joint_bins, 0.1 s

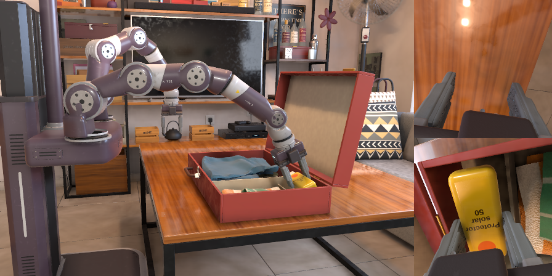R joints 6 68 7 48 5 33 81, 704 -246 89, 41 1 -91, -91 1 -41, 49. L joints 34 9 47 84 1 41 -126, 376 399 157, 0 -1 -100, -100 2 0, 70. Torso joints 476. Base. Camera 178 -1238 423, 22 96 -18, 98 -22 0

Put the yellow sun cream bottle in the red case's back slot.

128 128 129 129 128 127 128 108 128 128 128 128 128 128 128 189 128 128 128 128
